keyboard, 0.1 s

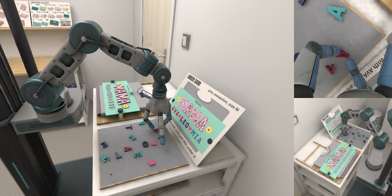R 58 469 570, -1 100 0, 99 1 12, 24, tips 0 -21 157, 124 0 138, 0 21 157, -124 0 138. Base. Camera 507, 1 49 87, 100 -2 0

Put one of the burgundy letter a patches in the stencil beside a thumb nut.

> f2
